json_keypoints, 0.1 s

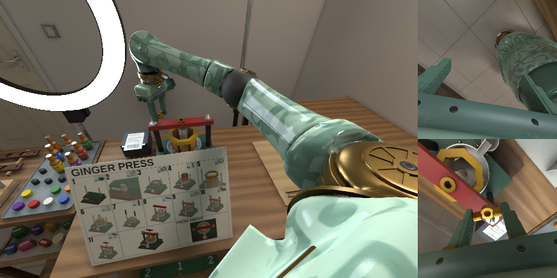R 597 -299 1088, -2 1 -100, -34 94 1, 43. L 154 336 781, -1 0 -100, 0 -100 0, 110. Base. Head -45 41. Camera 112 -60 1424, 53 -53 -66, -71 -71 0
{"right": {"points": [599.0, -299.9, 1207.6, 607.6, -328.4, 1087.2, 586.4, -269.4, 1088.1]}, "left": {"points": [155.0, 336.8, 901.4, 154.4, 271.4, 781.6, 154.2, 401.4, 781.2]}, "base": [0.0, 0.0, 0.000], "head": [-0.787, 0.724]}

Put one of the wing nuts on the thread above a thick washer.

{"right": {"points": [626.2, -287.7, 1208.5, 636.8, -311.6, 1088.5, 615.8, -263.3, 1088.6]}, "left": {"points": [154.7, 336.9, 901.4, 154.0, 271.3, 781.7, 153.9, 401.3, 781.1]}, "base": [0.1, 0.0, 0.000]}
